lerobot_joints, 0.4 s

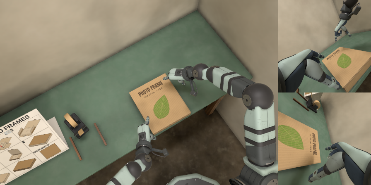R joints 137 25 -3 91 -15 -15 -53, 593 -292 918, 9 -6 -99, 82 57 4, 61, tips 13 -10 103, 13 89 104, 6 36 62, -8 34 55. L joints 111 26 61 120 20 37 -27, 485 -60 929, 14 -48 -86, -89 32 -32, 59, tips 12 10 103, 13 -87 105, 5 -37 62, -8 -33 56. Torso joints 672. Base. Camera 263 91 2099, 31 -17 -93, -62 -78 -6
{"right_j1.pos": 136.6, "right_j2.pos": 24.9, "right_j3.pos": -3.4, "right_j4.pos": 91.5, "right_j5.pos": -15.2, "right_j6.pos": -14.6, "right_j7.pos": -52.8, "right_grip.pos": 75, "right_thumb_x.pos": 12.8, "right_thumb_y.pos": -10.5, "right_thumb_z.pos": 103.3, "right_index_x.pos": 12.8, "right_index_y.pos": 89.2, "right_index_z.pos": 103.7, "right_middle_x.pos": 5.5, "right_middle_y.pos": 36.4, "right_middle_z.pos": 61.9, "right_ring_x.pos": -8.3, "right_ring_y.pos": 34.2, "right_ring_z.pos": 54.9, "left_j1.pos": 111.3, "left_j2.pos": 25.6, "left_j3.pos": 61.0, "left_j4.pos": 120.2, "left_j5.pos": 19.5, "left_j6.pos": 36.8, "left_j7.pos": -26.6, "left_grip.pos": 73, "left_thumb_x.pos": 12.3, "left_thumb_y.pos": 10.0, "left_thumb_z.pos": 103.4, "left_index_x.pos": 13.1, "left_index_y.pos": -86.6, "left_index_z.pos": 104.7, "left_middle_x.pos": 5.4, "left_middle_y.pos": -36.5, "left_middle_z.pos": 62.4, "left_ring_x.pos": -8.4, "left_ring_y.pos": -33.3, "left_ring_z.pos": 55.8, "t1.pos": 672.2, "forward.pos": 0.0, "left.pos": 0.0, "turn_left.pos": 0.0}

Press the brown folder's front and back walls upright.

{"right_j1.pos": 152.3, "right_j2.pos": 34.7, "right_j3.pos": -13.7, "right_j4.pos": 107.4, "right_j5.pos": -18.2, "right_j6.pos": -9.3, "right_j7.pos": -56.6, "right_grip.pos": 75, "right_thumb_x.pos": 13.1, "right_thumb_y.pos": -9.7, "right_thumb_z.pos": 103.4, "right_index_x.pos": 13.2, "right_index_y.pos": 88.4, "right_index_z.pos": 103.7, "right_middle_x.pos": 5.5, "right_middle_y.pos": 36.4, "right_middle_z.pos": 61.6, "right_ring_x.pos": -8.3, "right_ring_y.pos": 34.2, "right_ring_z.pos": 55.0, "left_j1.pos": 117.0, "left_j2.pos": 35.0, "left_j3.pos": 60.1, "left_j4.pos": 125.0, "left_j5.pos": 24.1, "left_j6.pos": 32.1, "left_j7.pos": -26.7, "left_grip.pos": 74, "left_thumb_x.pos": 12.4, "left_thumb_y.pos": 10.4, "left_thumb_z.pos": 103.2, "left_index_x.pos": 13.5, "left_index_y.pos": -88.8, "left_index_z.pos": 103.7, "left_middle_x.pos": 5.4, "left_middle_y.pos": -36.6, "left_middle_z.pos": 61.8, "left_ring_x.pos": -8.4, "left_ring_y.pos": -33.8, "left_ring_z.pos": 55.4, "t1.pos": 672.1, "forward.pos": 0.0, "left.pos": 0.0, "turn_left.pos": 0.0}
